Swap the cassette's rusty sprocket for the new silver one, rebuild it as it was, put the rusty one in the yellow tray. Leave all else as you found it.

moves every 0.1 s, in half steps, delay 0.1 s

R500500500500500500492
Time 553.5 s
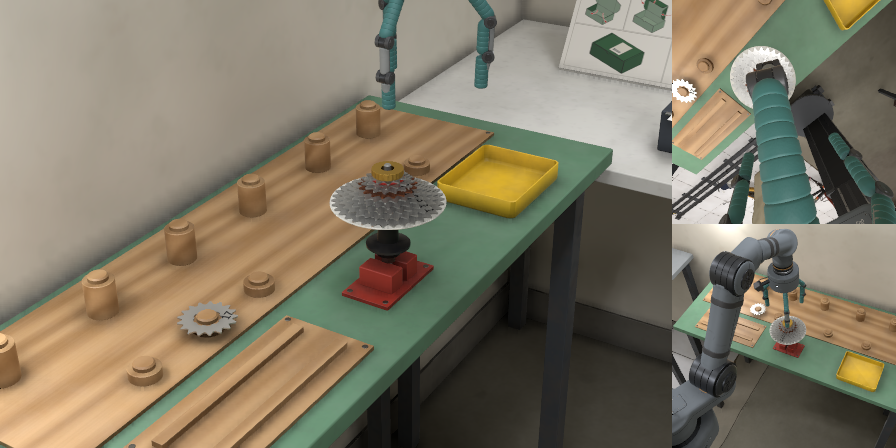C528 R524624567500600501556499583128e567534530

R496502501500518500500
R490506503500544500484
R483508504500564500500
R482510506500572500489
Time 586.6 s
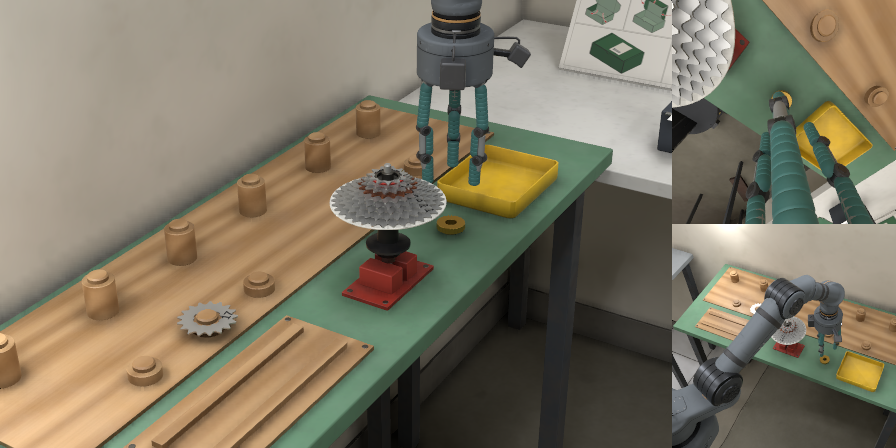C528 R538666602500600501423499564058e567563561

R473410463497534500500
R461424449499534498506
R451444432499534498500
R443462420499532498504
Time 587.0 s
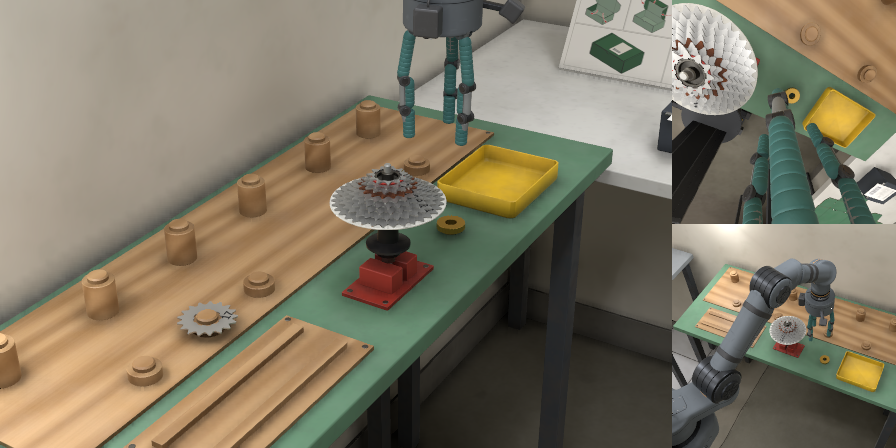C528 R530647591500600501444499583068e565549549

R439480418499528498500
R443492423499524498500
R454500435497522500500
R464502450498520501504
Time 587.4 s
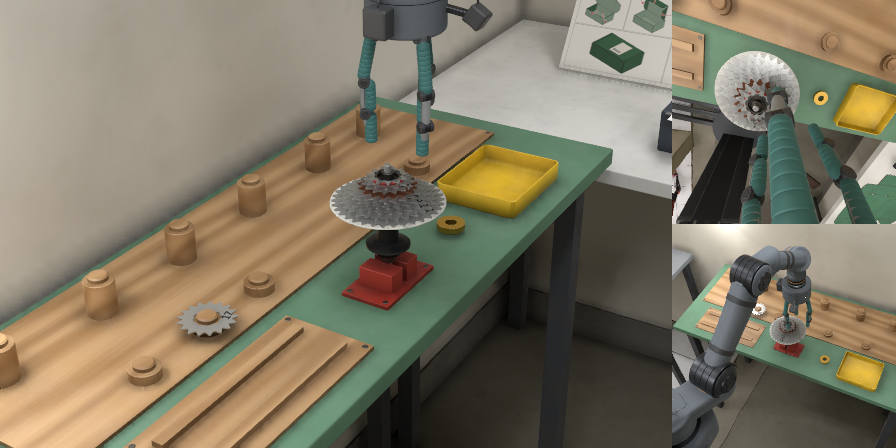C528 R519644576500600501460499591071e559545541

R476504466498516501500
R485506479500510500500
R494506492
hold
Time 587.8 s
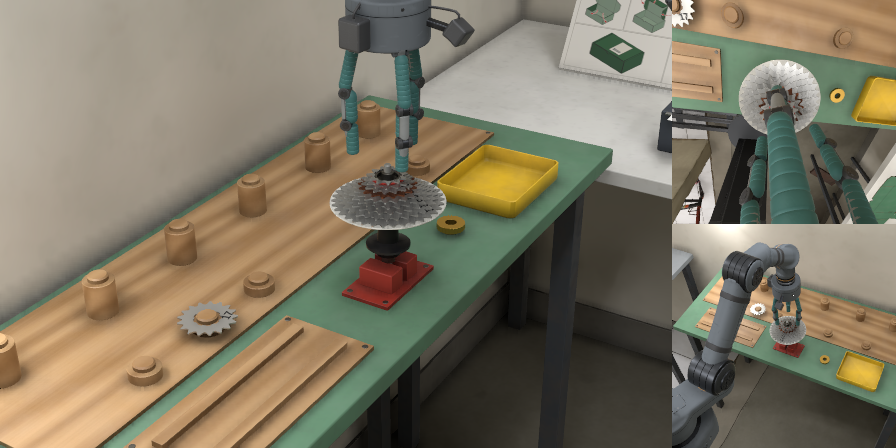C528 R514645569500600501470499595075e555544536

hold
hold
hold
R499506498
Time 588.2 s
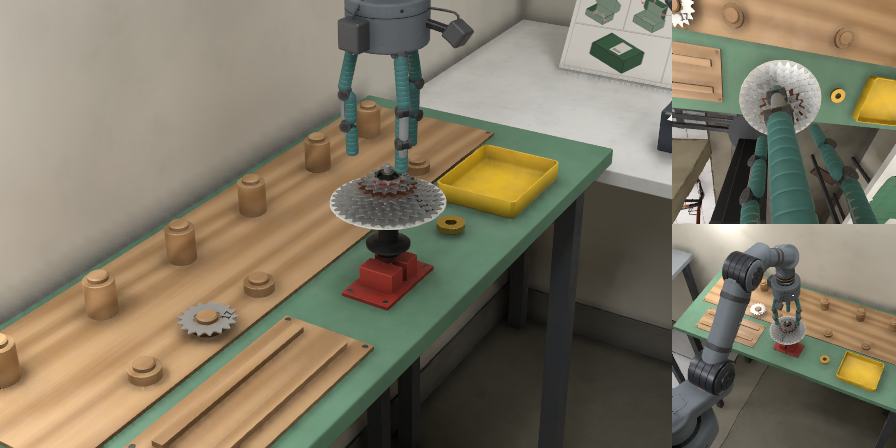C528 R514645569500600500469500595075e556544536

R499512498
R500520500
R500526500
R500528500500502500500
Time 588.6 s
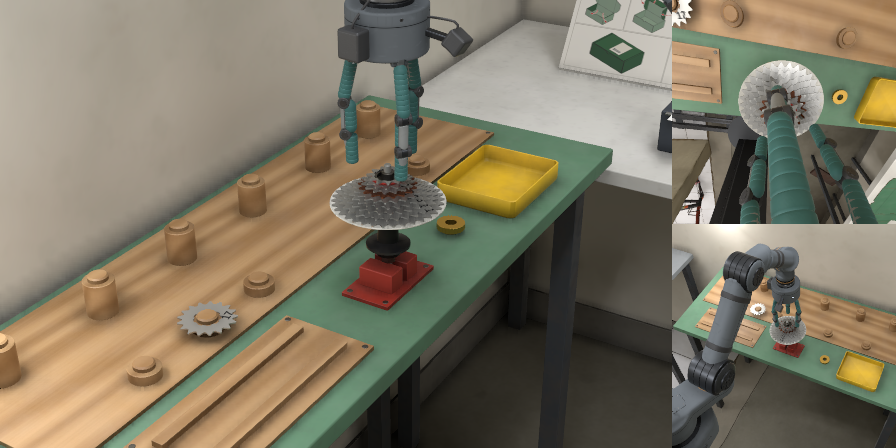C528 R514649569500600500469500595075e554546537

R500526500
R500520500
R500512500
R500506500
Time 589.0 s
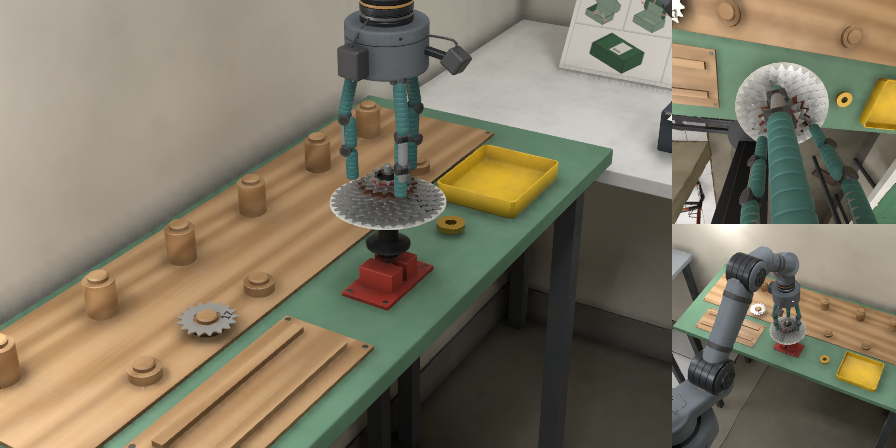C528 R514654569500600500470500595075e553548538

hold
hold
R500500500500500500484
hold
hold
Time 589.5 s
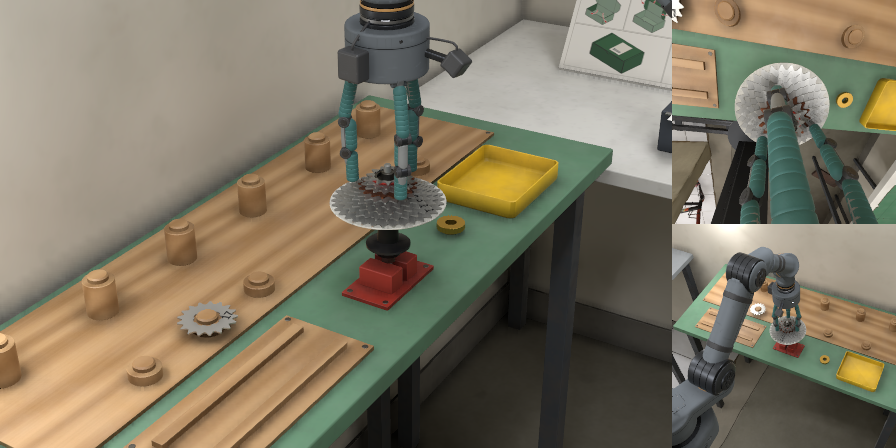C528 R514654569500600500470500595073e553548538

hold
hold
hold
R500500500500500500494
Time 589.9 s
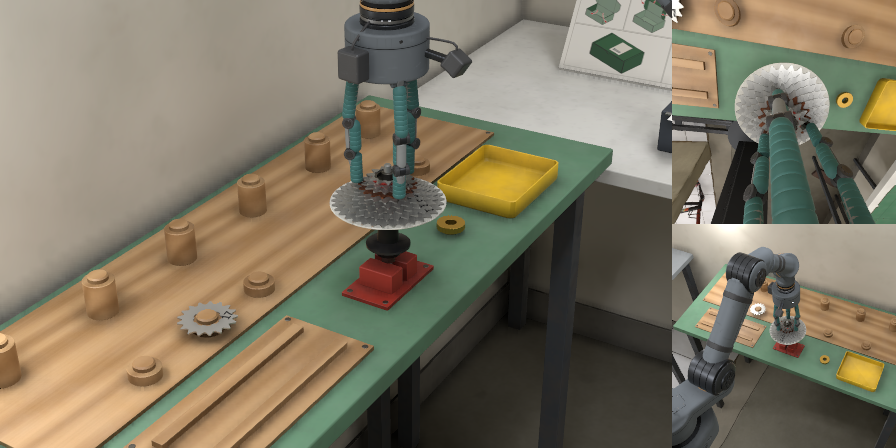C528 R514654569500600500470500595064e553548538

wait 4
R500498500
R500494500
R500492500
R500492500
R500492500
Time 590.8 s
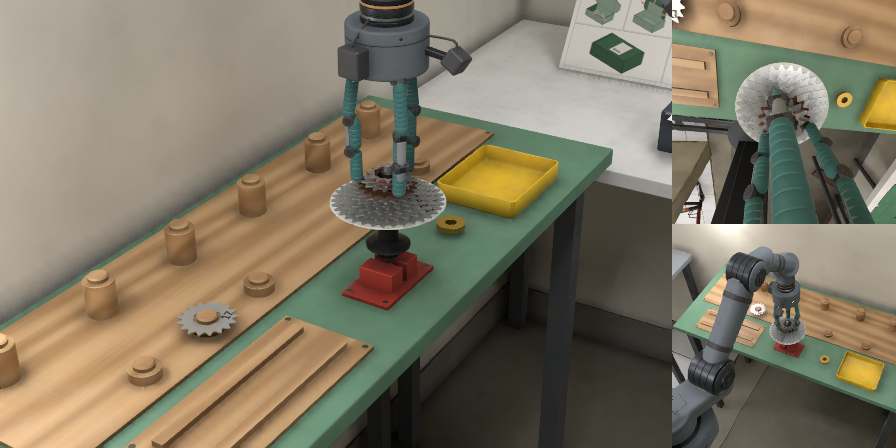C528 R514653569500600500470500595064e553547538

R500492500
R500494500
hold
hold
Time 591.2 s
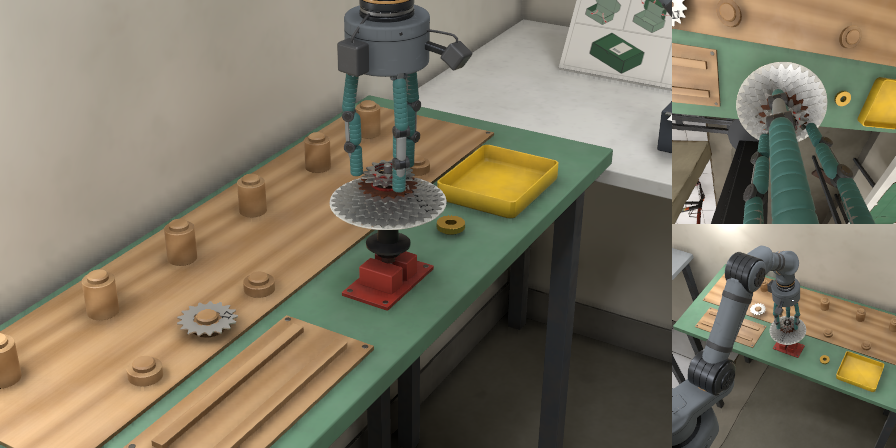C528 R514651569500600500470500595064e554547538

hold
R500494500
R500486500
R501478502
R505474504
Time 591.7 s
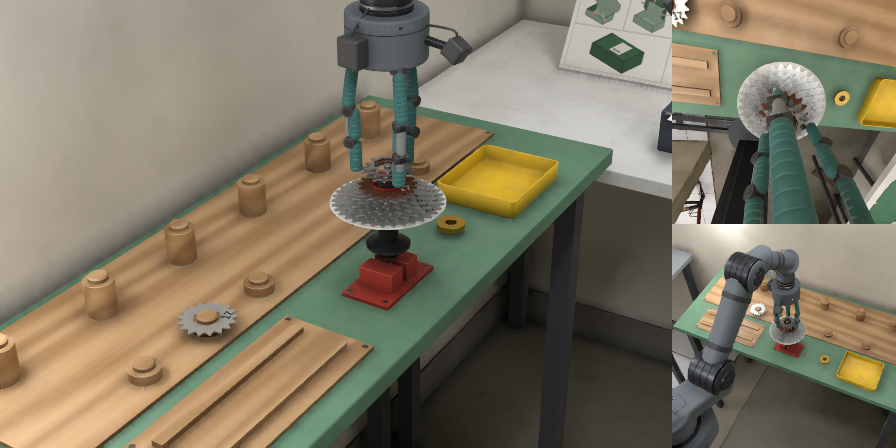C528 R514649569500600500470500595064e554546537

R510476510
R513480518
R520488528
R526494536
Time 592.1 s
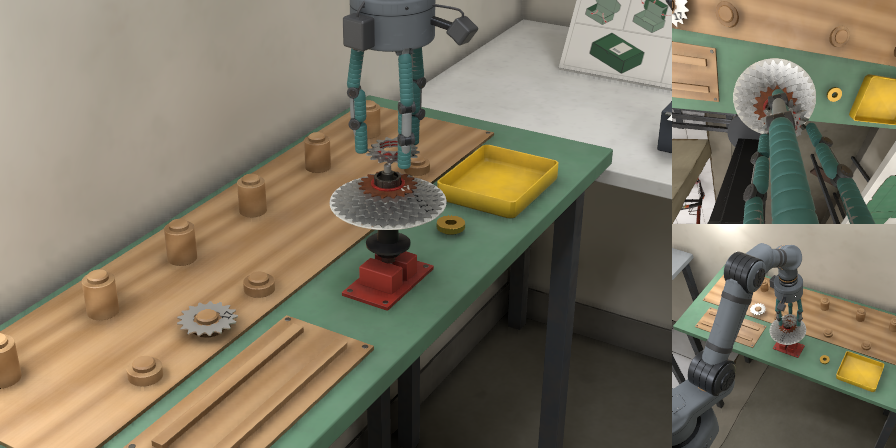C528 R516645572500600500470500595064e556544537

R530498542
R535502549
R541506554
R545508559
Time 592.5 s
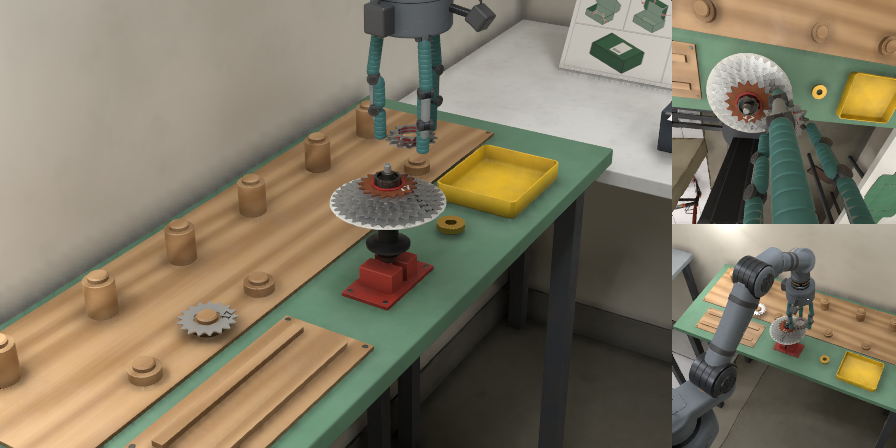C528 R524645583500600500470500595064e561546544

R542516559
R537524552
R530528542
R524530534
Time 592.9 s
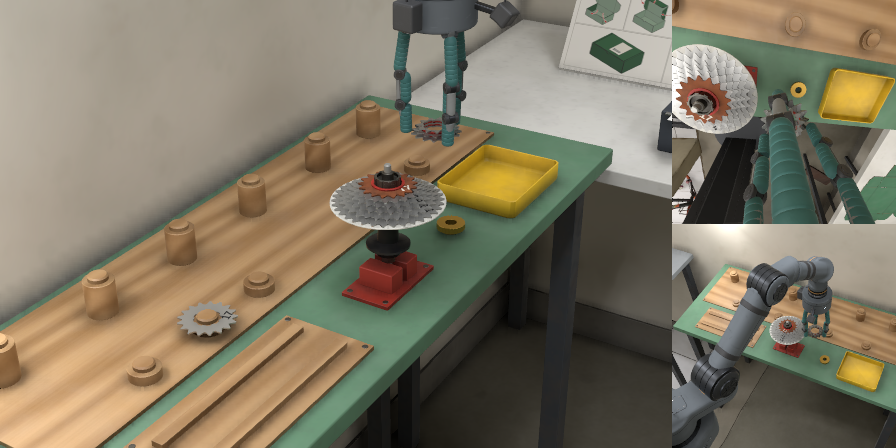C528 R532649594500600500470500595064e565550551

R519532526
R515532521
R512532516
R509532513
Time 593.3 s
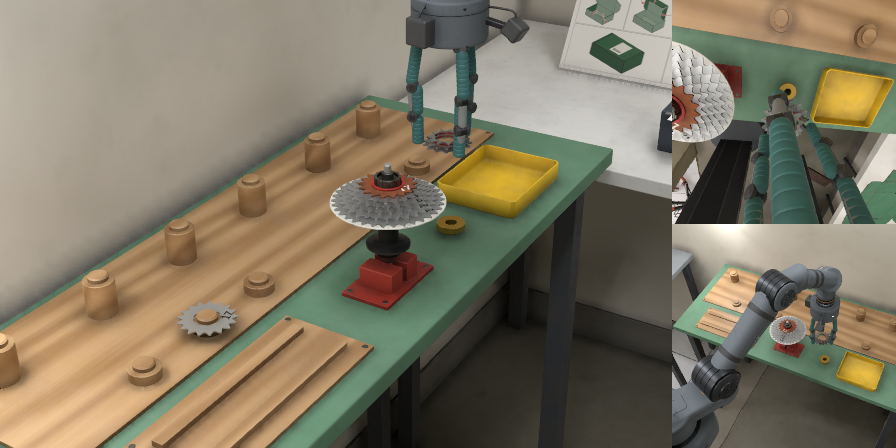C528 R536657600500600500470500595064e566556557

R507532510
R506532508
R505530507
R503532505
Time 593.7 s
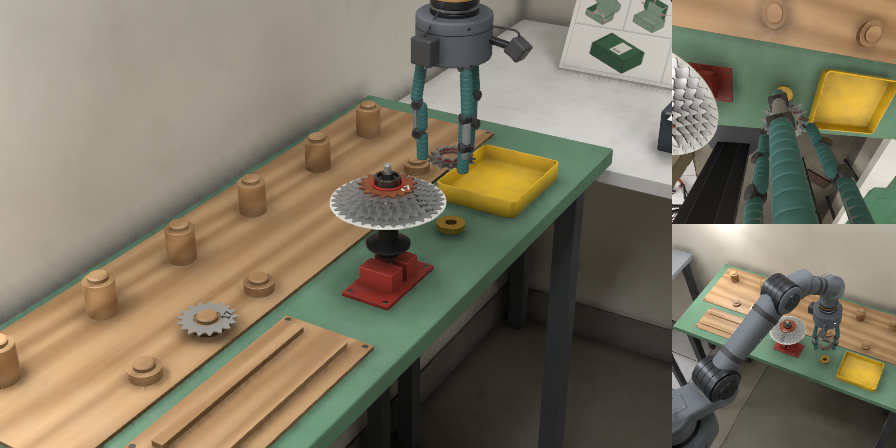C528 R538663602500600500470500595064e566559559

R502532503
R501532502
R501532502
R500532500
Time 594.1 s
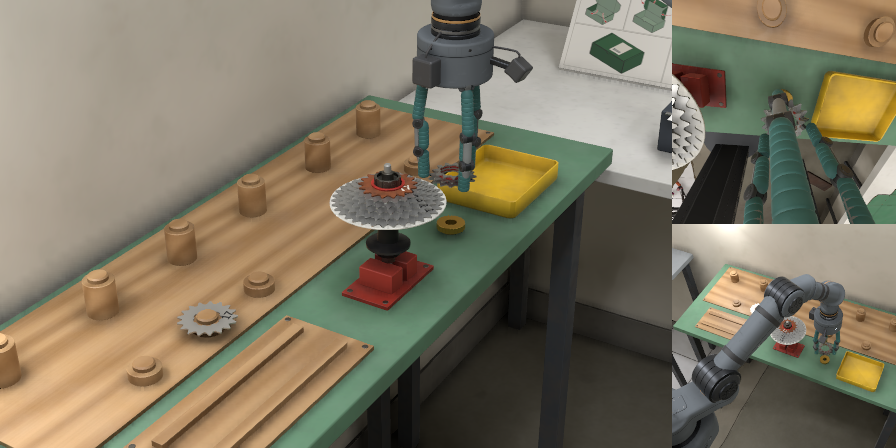C528 R538671602500600500470500595064e565564562

R500532500
R500532500
R500530500
R500532500
